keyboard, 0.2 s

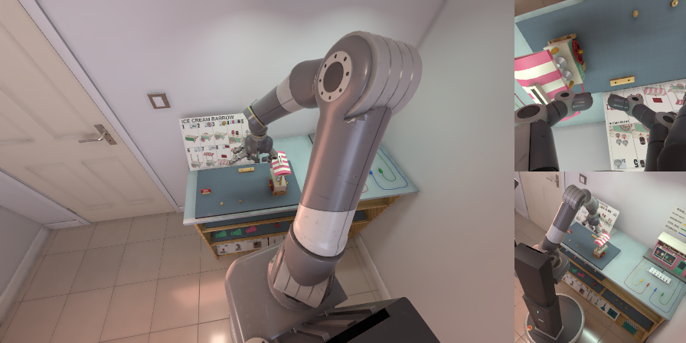R 10 647 579, 2 99 17, -99 0 13, 20, tips 0 -23 158, 30 123 158, 0 21 160, -30 117 164. Base. Head -21 52. Camera 882, 0 78 62, 100 0 0

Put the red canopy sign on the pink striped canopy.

> a46 f6 s6 k1 e10 j1 index 0 2 0 ring 0 2 -1
